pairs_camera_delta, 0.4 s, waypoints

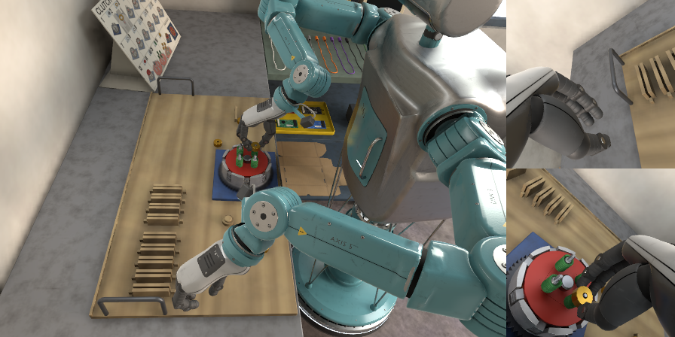R 6 -61 883, -6 68 73, -100 -10 0, 14, tips 8 31 123, 25 60 125, 7 61 125. L -86 215 593, -8 69 72, 89 -28 37, 21, tips 15 -29 125, 23 -64 126, 7 -65 126. Base. Camera 1552, 8 -69 -72

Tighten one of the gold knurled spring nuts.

R: position x=+0 y=+1 z=-1 rotation rx=+0.0 ry=+0.2 rz=+0.1 grip=+7 thumb thumb_x=-1 thumb_y=-4 thumb_z=+0 index index_x=+1 index_y=+4 index_z=+0 middle middle_x=+0 middle_y=+3 middle_z=+0 | L: position x=+0 y=+0 z=+0 grip=+1 thumb thumb_x=+0 thumb_y=+0 thumb_z=+0 middle middle_x=+0 middle_y=+1 middle_z=+0 | base forward=+0 left=+0 turn_left=+0.0
